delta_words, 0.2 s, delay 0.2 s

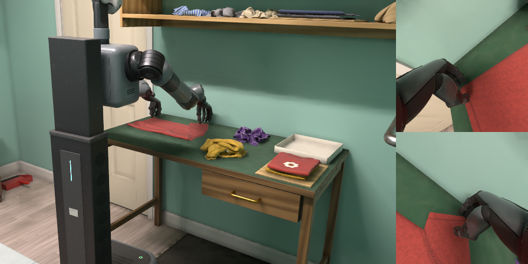R 45 605 2238, 0 100 1, 51 -1 86, 34, tips 17 21 123, 26 72 124, 6 73 124, -15 73 121. L -248 609 2347, 0 100 1, -55 0 -84, 30, tips 17 -24 124, 26 -70 125, 6 -71 124, -15 -71 121. Base. Camera 637, 1 29 96, 100 -3 0

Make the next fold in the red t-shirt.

R right 1 down 2 tipaway 0 open 1t500500500i500500500m500500500r500500500 L down 2 open 1t500501500i500500500m500500500r500500500 B500500500
